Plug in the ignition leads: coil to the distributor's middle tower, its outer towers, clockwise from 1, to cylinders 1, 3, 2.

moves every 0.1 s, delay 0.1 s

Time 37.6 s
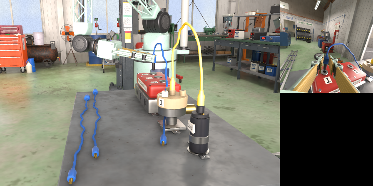C514 R509535551595518476475499403022e439403585

hold
hold
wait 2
R500503500500500499500
R500506500
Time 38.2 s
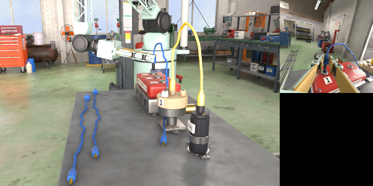C514 R509535551595518476475499403022e439403584

R500508500
R500508501
R500508500
R500507500
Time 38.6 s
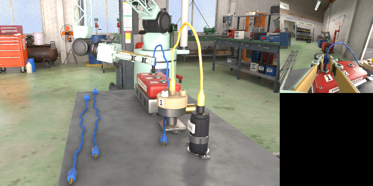C514 R509539551595517475475500403022e437407582

hold
hold
hold
R500504501501500501500
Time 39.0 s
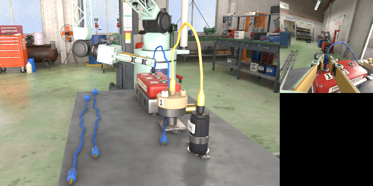C514 R509540551595517475475499403022e437408582

R500509501501500501500
R500512501501500502500
R500513501
R500514501502500503500
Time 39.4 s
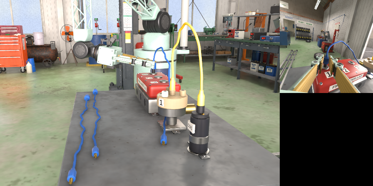C514 R509543551595518475475499403022e436410581

R500515501
R500519500502499503500
R500522500
R500518500
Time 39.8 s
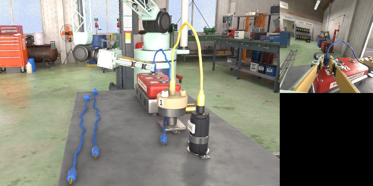C514 R509546551595517475475499403022e435413580

R500515501
hold
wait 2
R501507501501500504500
R500502501501500503500
